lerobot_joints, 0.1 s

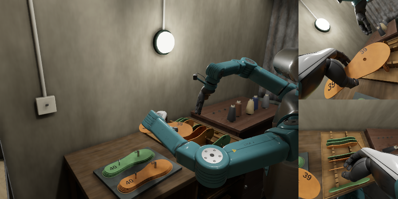R joints 125 9 -96 89 100 -91 147, 491 25 228, 0 49 -87, 44 -79 -44, 13, tips 15 33 124, 24 61 126, 7 61 125. L joints 80 54 -62 82 129 -52 -53, 591 205 177, 17 -49 -86, -40 76 -51, 57, tips 15 -10 125, 24 -84 126, 7 -80 125. Torso joints 265. Base. Camera 115 996 614, 55 -78 -30, -81 -58 0
{"right_j1.pos": 125.2, "right_j2.pos": 9.3, "right_j3.pos": -95.7, "right_j4.pos": 89.3, "right_j5.pos": 99.6, "right_j6.pos": -90.9, "right_j7.pos": 146.5, "right_grip.pos": 14, "right_thumb_x.pos": 15.1, "right_thumb_y.pos": 32.9, "right_thumb_z.pos": 124.2, "right_index_x.pos": 23.9, "right_index_y.pos": 61.0, "right_index_z.pos": 125.5, "right_middle_x.pos": 6.6, "right_middle_y.pos": 60.8, "right_middle_z.pos": 125.2, "left_j1.pos": 79.8, "left_j2.pos": 54.3, "left_j3.pos": -62.4, "left_j4.pos": 81.9, "left_j5.pos": 129.0, "left_j6.pos": -52.5, "left_j7.pos": -52.8, "left_grip.pos": 59, "left_thumb_x.pos": 15.4, "left_thumb_y.pos": -10.4, "left_thumb_z.pos": 124.7, "left_index_x.pos": 24.0, "left_index_y.pos": -84.5, "left_index_z.pos": 125.7, "left_middle_x.pos": 6.8, "left_middle_y.pos": -80.1, "left_middle_z.pos": 125.5, "t1.pos": 265.3, "forward.pos": 0.0, "left.pos": 0.0, "turn_left.pos": 0.0}

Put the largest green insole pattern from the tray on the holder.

{"right_j1.pos": 127.9, "right_j2.pos": 9.4, "right_j3.pos": -99.9, "right_j4.pos": 105.2, "right_j5.pos": 92.8, "right_j6.pos": -92.6, "right_j7.pos": 143.1, "right_grip.pos": 14, "right_thumb_x.pos": 15.1, "right_thumb_y.pos": 32.5, "right_thumb_z.pos": 124.2, "right_index_x.pos": 23.9, "right_index_y.pos": 60.9, "right_index_z.pos": 125.2, "right_middle_x.pos": 6.6, "right_middle_y.pos": 61.0, "right_middle_z.pos": 125.2, "left_j1.pos": 83.5, "left_j2.pos": 64.0, "left_j3.pos": -70.2, "left_j4.pos": 91.7, "left_j5.pos": 113.3, "left_j6.pos": -44.9, "left_j7.pos": -29.1, "left_grip.pos": 44, "left_thumb_x.pos": 16.4, "left_thumb_y.pos": -27.4, "left_thumb_z.pos": 122.7, "left_index_x.pos": 23.0, "left_index_y.pos": -75.5, "left_index_z.pos": 124.7, "left_middle_x.pos": 6.5, "left_middle_y.pos": -72.8, "left_middle_z.pos": 124.2, "t1.pos": 265.6, "forward.pos": 0.0, "left.pos": -0.1, "turn_left.pos": 0.0}
